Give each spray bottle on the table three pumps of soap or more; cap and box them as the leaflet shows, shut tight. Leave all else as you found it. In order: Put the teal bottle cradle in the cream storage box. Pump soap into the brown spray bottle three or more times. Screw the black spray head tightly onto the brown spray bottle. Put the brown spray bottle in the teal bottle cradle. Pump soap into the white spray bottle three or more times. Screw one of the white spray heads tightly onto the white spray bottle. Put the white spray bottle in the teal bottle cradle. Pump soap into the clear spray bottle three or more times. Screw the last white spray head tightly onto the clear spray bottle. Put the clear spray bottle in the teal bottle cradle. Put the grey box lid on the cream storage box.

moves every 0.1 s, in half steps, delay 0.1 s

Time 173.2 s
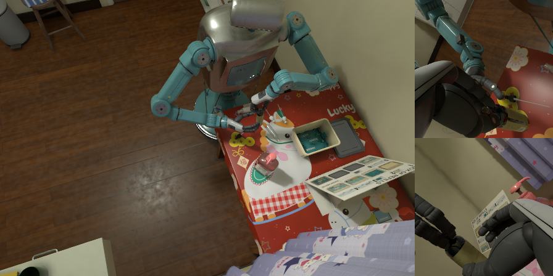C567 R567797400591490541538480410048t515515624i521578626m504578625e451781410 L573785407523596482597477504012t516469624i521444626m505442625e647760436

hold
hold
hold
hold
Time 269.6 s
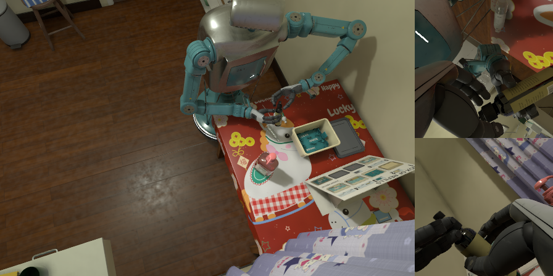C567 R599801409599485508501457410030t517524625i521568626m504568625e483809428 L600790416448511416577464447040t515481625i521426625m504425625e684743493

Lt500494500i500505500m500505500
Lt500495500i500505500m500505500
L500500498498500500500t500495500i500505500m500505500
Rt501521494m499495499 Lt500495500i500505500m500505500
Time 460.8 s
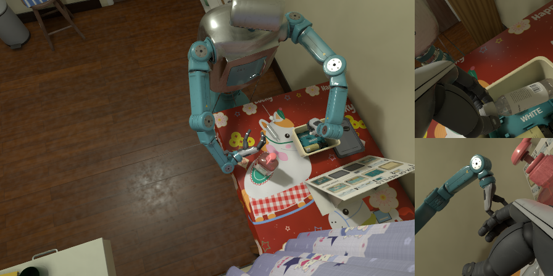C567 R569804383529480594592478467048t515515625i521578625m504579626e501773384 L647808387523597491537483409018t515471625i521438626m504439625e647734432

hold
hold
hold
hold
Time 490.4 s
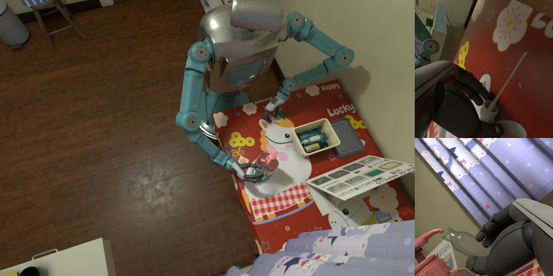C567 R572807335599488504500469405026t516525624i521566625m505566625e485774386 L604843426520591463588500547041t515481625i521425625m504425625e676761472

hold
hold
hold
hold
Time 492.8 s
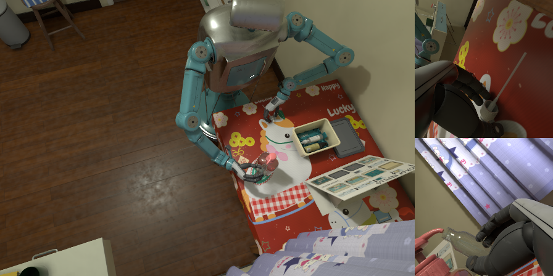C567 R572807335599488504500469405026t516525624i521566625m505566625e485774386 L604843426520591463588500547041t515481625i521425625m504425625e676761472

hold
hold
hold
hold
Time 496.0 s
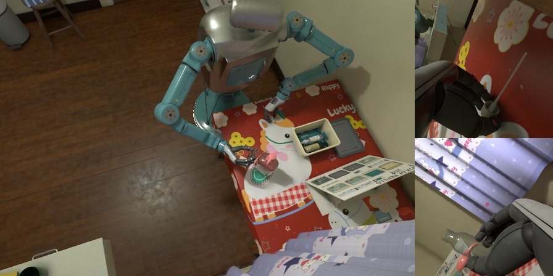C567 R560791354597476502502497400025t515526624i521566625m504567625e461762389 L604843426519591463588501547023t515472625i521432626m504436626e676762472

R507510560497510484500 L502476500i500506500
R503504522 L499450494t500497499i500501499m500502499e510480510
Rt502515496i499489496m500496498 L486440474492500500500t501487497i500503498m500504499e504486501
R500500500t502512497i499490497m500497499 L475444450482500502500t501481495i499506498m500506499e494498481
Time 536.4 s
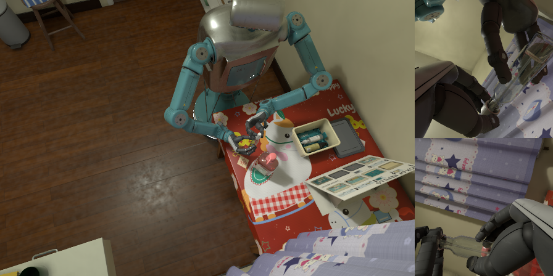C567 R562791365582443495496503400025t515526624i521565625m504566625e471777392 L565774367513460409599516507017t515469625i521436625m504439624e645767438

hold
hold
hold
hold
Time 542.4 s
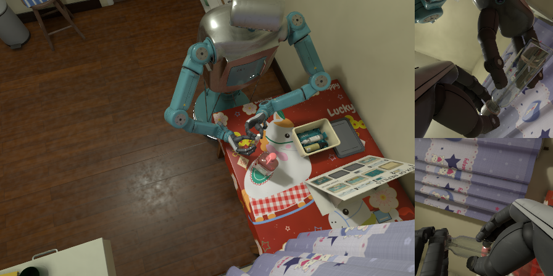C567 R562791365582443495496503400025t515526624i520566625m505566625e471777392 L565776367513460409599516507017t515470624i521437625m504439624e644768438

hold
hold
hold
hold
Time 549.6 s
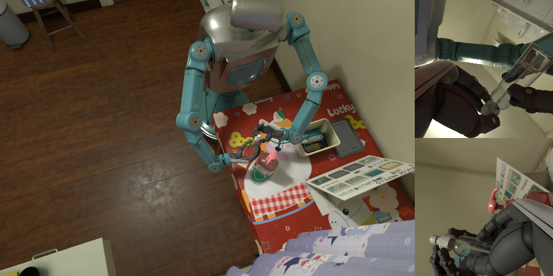C567 R562791363548441565584510447025t515526624i519566625m504566625e486769383 L566778366437454438565513425017t515470625i521437625m504439624e637759430

hold
hold
hold
hold
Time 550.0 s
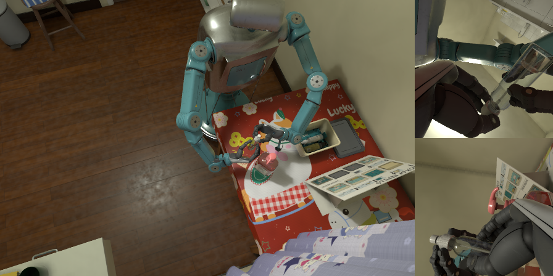C567 R562791363548441565584510447025t515526624i519566625m504566625e486769383 L566778366437454438565513425017t515470625i521437625m504439624e637759430

hold
hold
hold
hold
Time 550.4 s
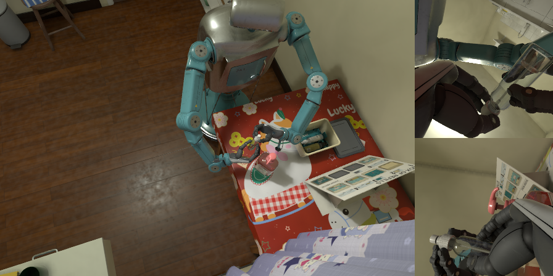C567 R562791363548441565584510447025t515526624i519566625m504566625e486769383 L566778366437454438565513425017t515470625i521437625m504439624e637759430

hold
Rt502517496m501497500
hold
hold
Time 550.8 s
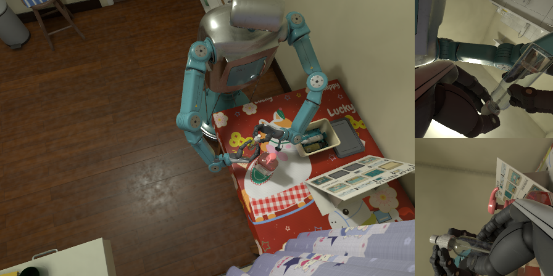C567 R562791363548441565584510447025t515526624i519566625m504566625e486769383 L566778366437454438565513425017t515470625i521437625m504439624e637759430

hold
L500498502
L502494502
L502494502
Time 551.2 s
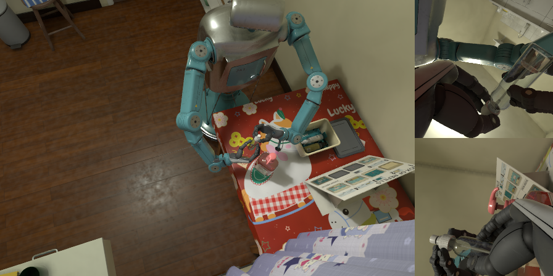C567 R562791363548441565584510447025t514526624i519566625m505566626e486769383 L566777366437454438565513425017t516470625i521437625m504439624e637759430

Rt502515496i501487496m500498499
Rt501512497i501489497m500499499
hold
Rt501513497 Lt501482494
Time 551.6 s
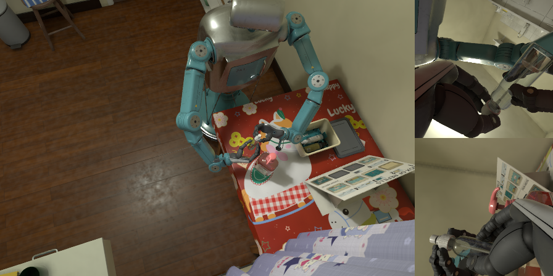C567 R563791364548441565584510447025t515526624i520566625m505566626e486768383 L567777366437454437565513425017t516470625i521437625m504440624e638759430

Rt501515496i499487496m500497499
Rt501517495i499486496
Rt501518495
Rt501514497i500488497m500498500
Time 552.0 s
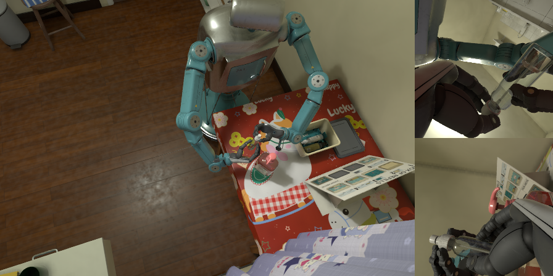C567 R563791364548441565584510447025t515526624i520566625m505566625e486768383 L567777366437454438565513425017t516470625i521437625m504440624e638759430

Rt501512497i500489497m500499500
hold
Lt502484495i499511496
hold
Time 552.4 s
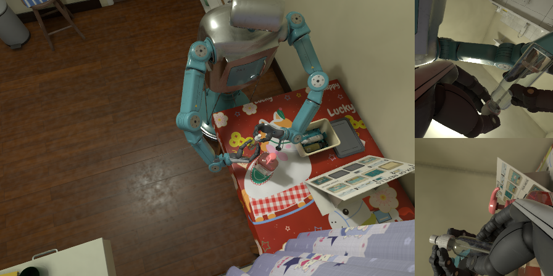C567 R563791364548441565584510447025t515526625i520566625m505567626e486768382 L567777366437454437565513425017t516470625i521437625m504440624e638759430

Lt502482494
Lt501486496i499508497m501505498
Lt501485496i499509497
Lt501483495i499510497
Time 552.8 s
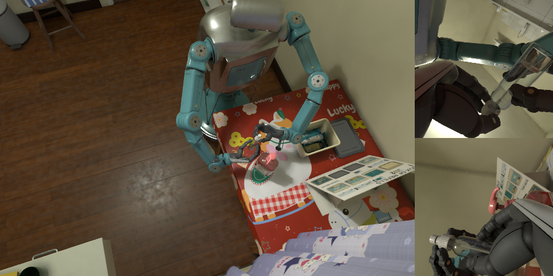C567 R563791364548441565584510447025t515526625i520566625m505567626e486768383 L567777366437454437565513425017t516470625i521437625m504440624e638759430

Li499511497
hold
hold
hold
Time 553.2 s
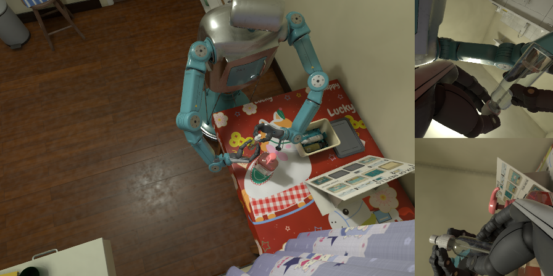C567 R563791364548441565584510447025t515526625i520566625m505567626e486768383 L567777366437454437565513425017t516470625i520437625m505440624e638759430

hold
hold
hold
hold
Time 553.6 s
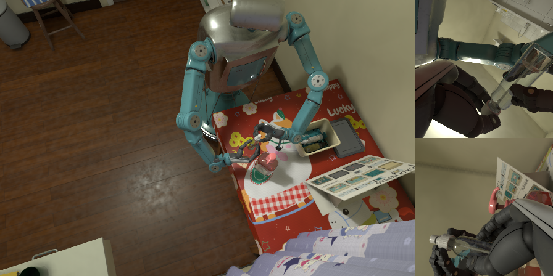C567 R563791364548441565584510447025t515526624i520566625m505567626e486768383 L567777366437454437565513425017t516470625i520437625m505440624e638759430

hold
Lt501482494i500511496m500506498
hold
hold
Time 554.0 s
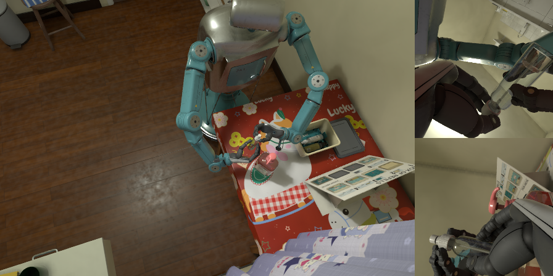C567 R563791364548441565584510447025t515526624i520566625m505567626e486768383 L567777366437454437565513425017t516470625i520437625m505440624e638759430

hold
hold
hold
hold
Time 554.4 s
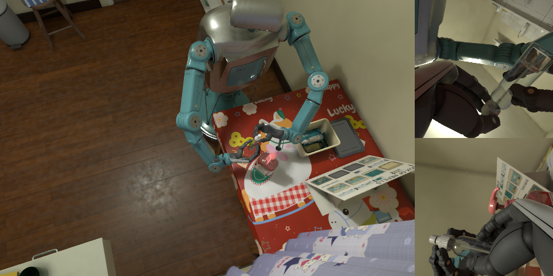C567 R563791364548441565584510447025t515526624i520566625m505567626e486768383 L567777366437454437565513425017t516470624i521437625m505439624e638759430

Rt500506499i500495499m500499500
Rt500499500i500501500m500501500
hold
Rt500498500i500502500m500502500
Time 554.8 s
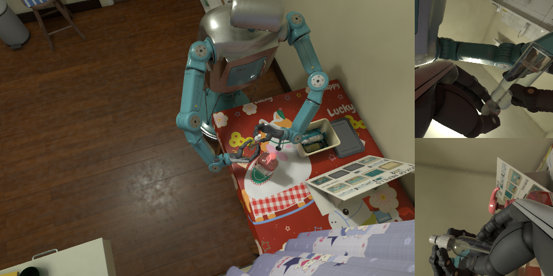C567 R563791364548441565584510447027t515525625i520567626m505567626e486768383 L567777366437454438565513425017t516470624i521437625m505439624e638759430

Rt500498500i500502500m500503500
Rt500497500i500503500m500504500
Rt500492500i500508500m500508500
Rt500492500i501509500m499509500
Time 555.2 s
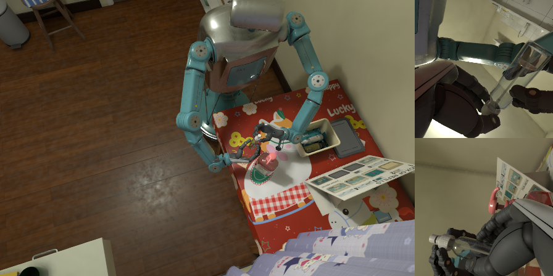C567 R562791364548441565584510447032t515523625i520569626m505570626e486768383 L567777366437454438565513425017t516470624i521437625m505439624e638759430

hold
hold
hold
hold
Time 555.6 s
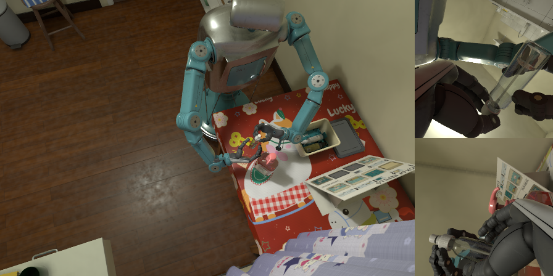C567 R562791364548441565584510447048t515515625i521578626m504579626e486768383 L567777366437454437565513425017t516470624i521437625m505439624e638759430

hold
hold
hold
hold
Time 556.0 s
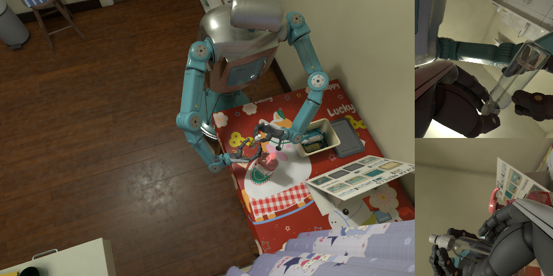C567 R562791364548441565584510447049t515515625i521578626m504579626e486768383 L567777366437454437565513425017t516470624i521437625m505439624e638759430

R498500498494508501500
R498498498487518505500
R496494499481526506500
R496494499477528509500
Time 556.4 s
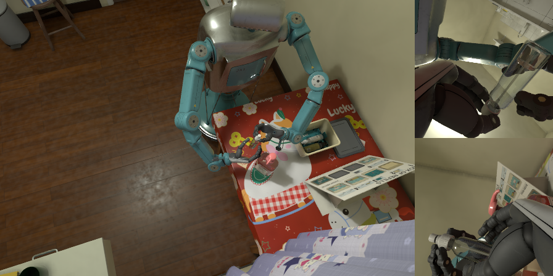C567 R562791363553444564581509442049t515515625i521578626m504579626e484767382 L567777366437454437565513425017t516470624i521437625m505439624e638759430

R496494499478528511500
R496496501480526510500
R496496501482526512500
R497496503483526514500
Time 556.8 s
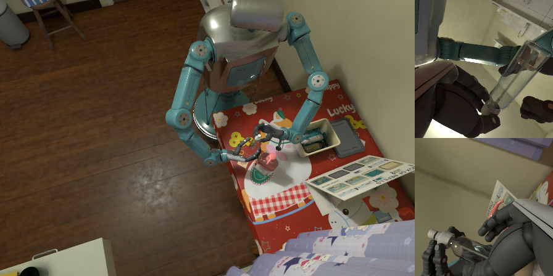C567 R562791363569458560567504426049t515515625i521578626m504579626e474762383 L567777367437454438565513425017t516470624i521437625m505439624e638759430

R497494503485526514500
R497496503485526516500
R497496503487528515500
R497498505487528517500e461490519
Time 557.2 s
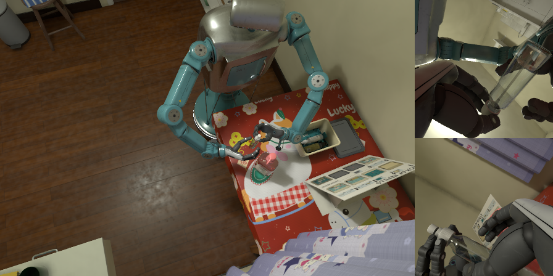C567 R562790363583473549551500414049t515515625i521578626m504579626e464759386 L567777367437454438565513425017t516470624i521437625m505439624e638759430

R497496505487526517500
R497496505489526517500
R497496505489528517500
R499496504490528519500
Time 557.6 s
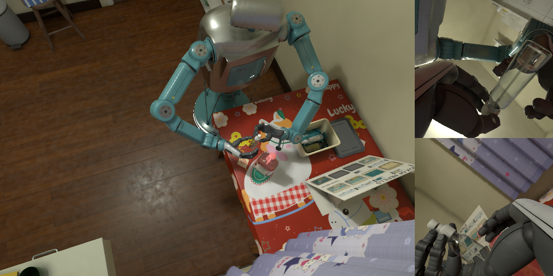C567 R562790363594487533533498406049t515515625i521578626m504579626e456758391 L567777367437454438565513425017t516470624i521437625m505439624e638759430

R499498504493520514500
R500500502497508507500
hold
hold
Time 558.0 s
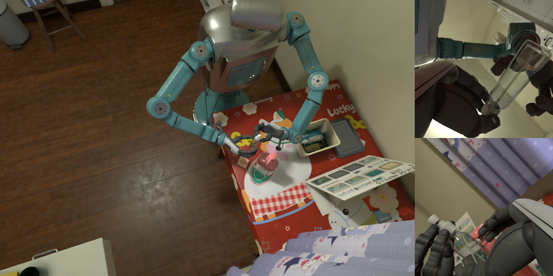C567 R562790364598498520520496402049t515515625i521578626m504579626e452758394 L567777367437454438565513425017t516470624i521437625m505439624e638759430

hold
hold
hold
hold
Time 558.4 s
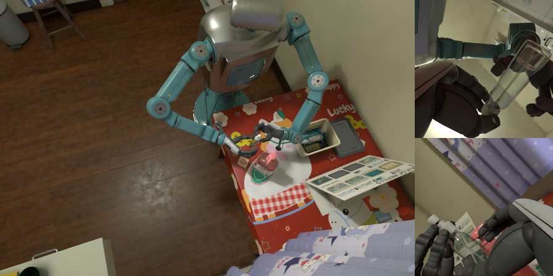C567 R562790364598498520520496402049t515515625i521578626m504579626e452758393 L567777367437454437565513425017t516470624i521437625m505439624e638759430

hold
hold
hold
hold
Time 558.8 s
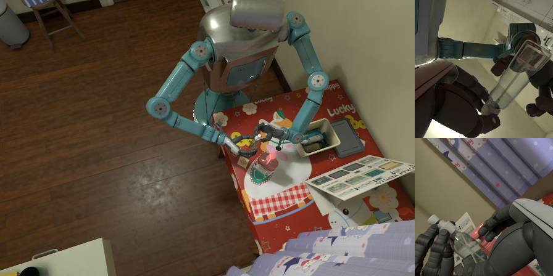C567 R562790364598497520520496402049t515515625i521578626m504579626e452758393 L567777366437454437565513425017t516470624i521437625m505439624e638759430

hold
hold
hold
hold
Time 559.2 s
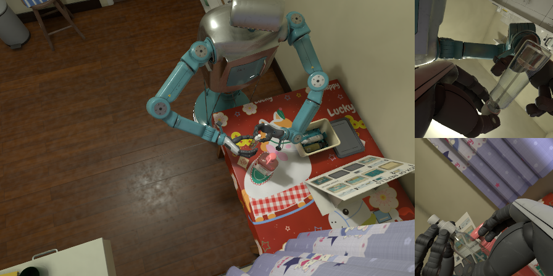C567 R562790364598497520520496402049t515515625i521578626m504579626e452758393 L567777366437454437565513425017t516470624i521437625m505439624e638759430

hold
hold
hold
hold
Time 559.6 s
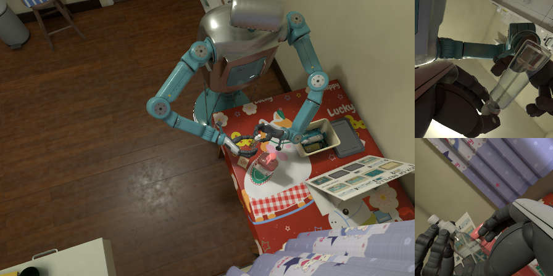C567 R562790364598497520520496402049t515515625i521578626m504579626e452758393 L567777366437454437565513425017t516470624i521437625m505439624e638759430

hold
hold
hold
hold
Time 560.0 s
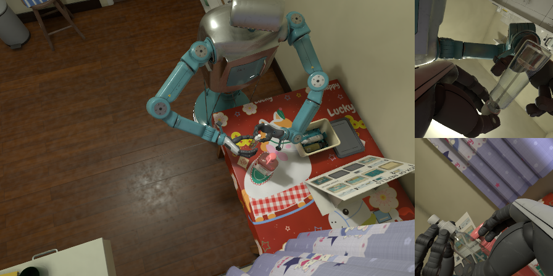C567 R562790364598497520520496402049t515515625i521578626m504579626e452758393 L567777366437454437565513425017t516470624i521437625m505439624e638759430

hold
hold
hold
hold
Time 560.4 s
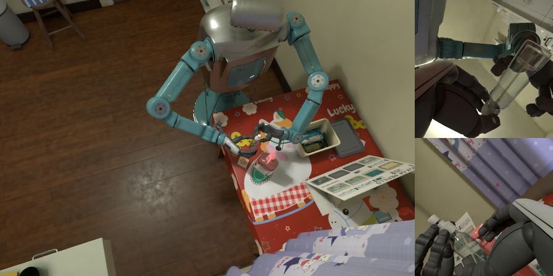C567 R562790364598497520520496402049t515515625i521578626m504579626e452758393 L567777366437454437565513425017t516470624i521437625m505439624e638759430

hold
hold
hold
Lm500507497
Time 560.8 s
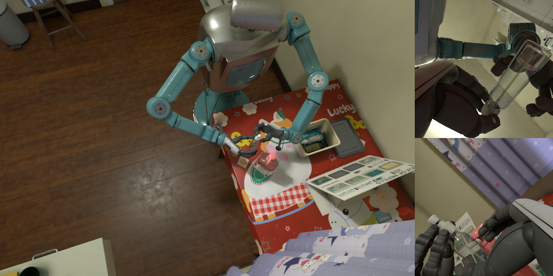C567 R562790364598497520520496402049t515515625i521578626m504579626e452758393 L567777366437454437565513425017t516470624i521437625m505439624e638759430

hold
hold
hold
hold
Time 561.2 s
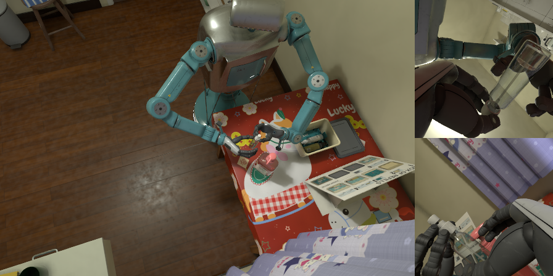C567 R562790364598497520520496402049t515515625i521578626m504579626e452758393 L567777366437454437565513425017t516470624i521437625m504440624e638759430

hold
hold
hold
hold
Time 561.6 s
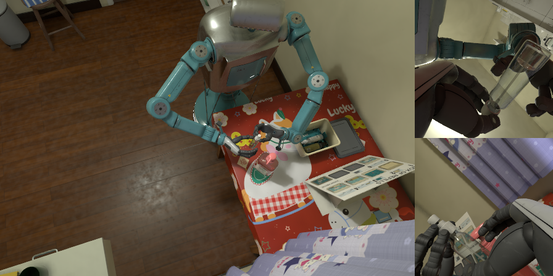C567 R562790364598497520520496402049t515515625i521578626m504579626e452758393 L567777366437454437565513425017t516470624i521437625m504440624e638759430

hold
hold
hold
hold
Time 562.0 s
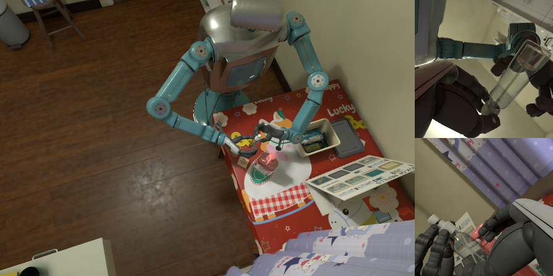C567 R562790364598497520520496402049t515515625i521578626m504579626e452758393 L567777366437454437565513425017t516470624i521437625m504440624e638759430

hold
hold
hold
hold
